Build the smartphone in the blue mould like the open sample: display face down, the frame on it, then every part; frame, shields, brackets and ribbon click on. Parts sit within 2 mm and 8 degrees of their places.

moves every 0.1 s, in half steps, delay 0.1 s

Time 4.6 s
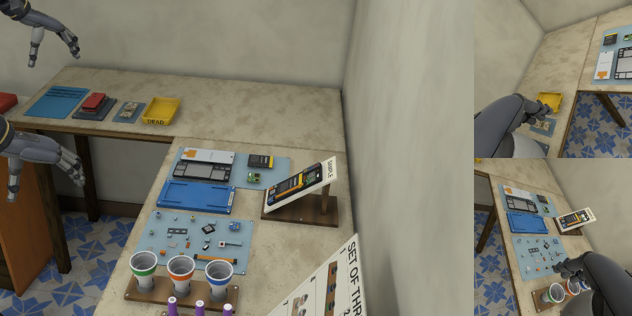C533 R416643438500600500580500560096t515488623i521606624m504606625r487607622l472604602e352536394 L386629557500600500420500440096t515512623i521394624m504394625r487393622l472396602e307599595

hold
B503500500
B510500499
B520500497
B529500496
B538500495
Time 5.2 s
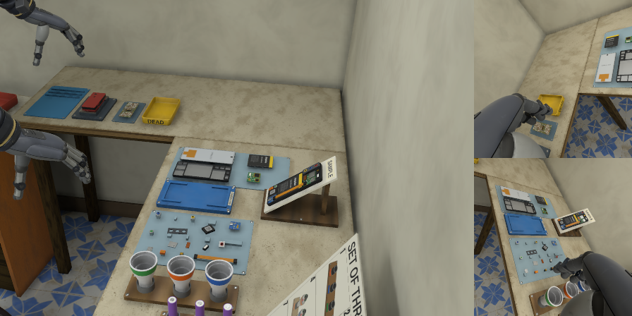C533 R421642441500600501581500559096t515488623i521606624m504606625r487607622l472604602e358536398 L392629560500600500420500440096t515512623i521394624m504394625r487393622l472396602e314599599

B547500493
B554500492
B559499492
B564499491
B567499492
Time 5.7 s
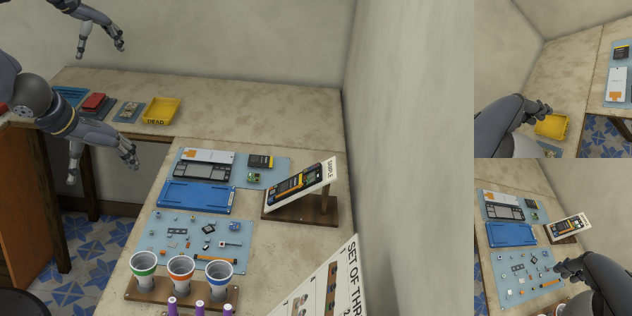C533 R444643455500600500582500557096t515488623i521606624m504606625r487607622l472604602e380536413 L419629575500600500418500443096t515512623i521394624m504394625r487393622l472396602e342599616

B568500493
B568499492
B567499490
B564499491
B560500494
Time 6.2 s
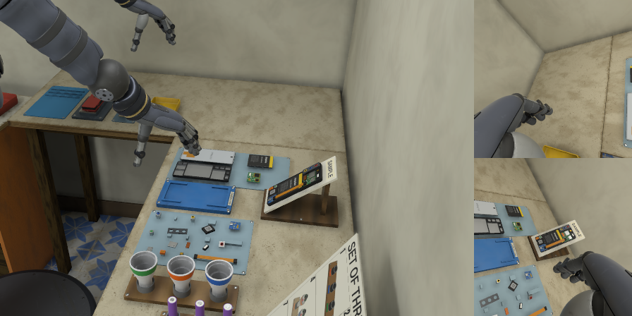C533 R474643471500600500584500554096t515488623i521606624m504606625r487607622l472604602e407536431 L453629592500600500416500446096t515512623i521394624m504394625r487393622l472396602e376599635

B554500494
B547500494
B539500494
B530500496
R495498496 B521500497
